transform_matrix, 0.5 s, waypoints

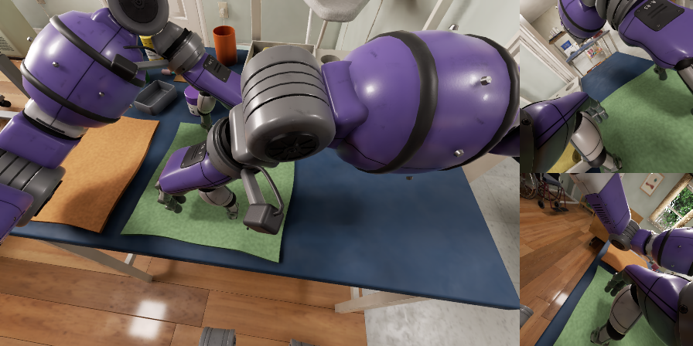R 334 115 36, 0 0 -100, 5 100 0, 70, tips 15 4 124, 21 89 125, 4 89 125, -13 89 122. L 494 105 38, 0 0 -100, 5 100 0, 69, tips 15 -5 124, 21 -89 125, 4 -89 125, -13 -90 121. Base. Head 8 56. Camera 198 10 354, 55 8 -83, 14 -99 0
right matrix: -0.999 0.049 -0.002 0.334 0.049 0.999 -0.002 0.115 0.002 -0.002 -1.000 0.036; gripper: 0.070; thumb: 0.015 0.004 0.124; index: 0.021 0.089 0.125; middle: 0.004 0.089 0.125; ring: -0.013 0.089 0.122
left matrix: -0.999 0.049 0.002 0.494 0.049 0.999 -0.002 0.105 -0.002 -0.002 -1.000 0.038; gripper: 0.069; thumb: 0.015 -0.005 0.124; index: 0.021 -0.089 0.125; middle: 0.004 -0.089 0.125; ring: -0.013 -0.090 0.121
base: 0.000 0.000 0.000
head: 0.138 0.978

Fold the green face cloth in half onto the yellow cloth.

right matrix: -0.999 0.050 -0.001 0.334 0.050 0.999 -0.001 0.115 0.001 -0.001 -1.000 0.018; thumb: 0.015 0.005 0.125
left matrix: -0.999 0.049 0.002 0.493 0.049 0.999 -0.001 0.104 -0.002 -0.001 -1.000 0.018; gripper: 0.070
head: 0.138 0.975
